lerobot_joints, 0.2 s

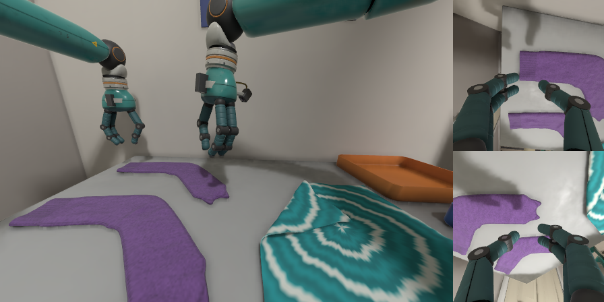R joints 112 28 -75 75 -80 84 29, 501 73 121, -8 13 -99, -74 -67 -3, 29, tips 0 -24 146, 12 23 147, -12 23 147. L joints 104 62 -86 54 -78 84 -70, 631 375 99, -1 0 -100, 12 -99 0, 31, tips 0 25 145, 12 -23 146, -12 -23 146. Torso joints 426. Base. Head 6 17. Camera 195 10 205, 95 10 -29, 10 -99 0
{"right_j1.pos": 111.6, "right_j2.pos": 28.1, "right_j3.pos": -75.2, "right_j4.pos": 75.2, "right_j5.pos": -80.0, "right_j6.pos": 84.1, "right_j7.pos": 28.5, "right_grip.pos": 23, "right_thumb_x.pos": 0.0, "right_thumb_y.pos": -23.7, "right_thumb_z.pos": 145.7, "right_index_x.pos": 11.5, "right_index_y.pos": 23.0, "right_index_z.pos": 146.6, "right_middle_x.pos": -11.5, "right_middle_y.pos": 22.8, "right_middle_z.pos": 146.6, "left_j1.pos": 103.9, "left_j2.pos": 62.4, "left_j3.pos": -85.7, "left_j4.pos": 53.9, "left_j5.pos": -77.7, "left_j6.pos": 84.2, "left_j7.pos": -69.9, "left_grip.pos": 25, "left_thumb_x.pos": 0.0, "left_thumb_y.pos": 24.9, "left_thumb_z.pos": 145.4, "left_index_x.pos": 11.5, "left_index_y.pos": -23.4, "left_index_z.pos": 146.3, "left_middle_x.pos": -11.5, "left_middle_y.pos": -23.4, "left_middle_z.pos": 146.3, "t1.pos": 426.1, "forward.pos": 0.0, "left.pos": 0.0, "turn_left.pos": 0.0, "pan.pos": 5.8, "tilt.pos": 17.1}

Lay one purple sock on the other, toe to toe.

{"right_j1.pos": 113.0, "right_j2.pos": 26.1, "right_j3.pos": -77.9, "right_j4.pos": 74.5, "right_j5.pos": -82.8, "right_j6.pos": 84.8, "right_j7.pos": 32.0, "right_grip.pos": 24, "right_thumb_x.pos": 0.0, "right_thumb_y.pos": -23.8, "right_thumb_z.pos": 145.7, "right_index_x.pos": 11.5, "right_index_y.pos": 23.1, "right_index_z.pos": 147.1, "right_middle_x.pos": -11.5, "right_middle_y.pos": 23.0, "right_middle_z.pos": 147.1, "left_j1.pos": 103.9, "left_j2.pos": 62.3, "left_j3.pos": -85.6, "left_j4.pos": 53.9, "left_j5.pos": -77.7, "left_j6.pos": 84.2, "left_j7.pos": -70.0, "left_grip.pos": 25, "left_thumb_x.pos": 0.0, "left_thumb_y.pos": 25.5, "left_thumb_z.pos": 145.0, "left_index_x.pos": 11.5, "left_index_y.pos": -23.7, "left_index_z.pos": 146.4, "left_middle_x.pos": -11.5, "left_middle_y.pos": -23.7, "left_middle_z.pos": 146.4, "t1.pos": 426.2, "forward.pos": -0.1, "left.pos": 0.0, "turn_left.pos": 0.0, "pan.pos": 5.8, "tilt.pos": 17.1}
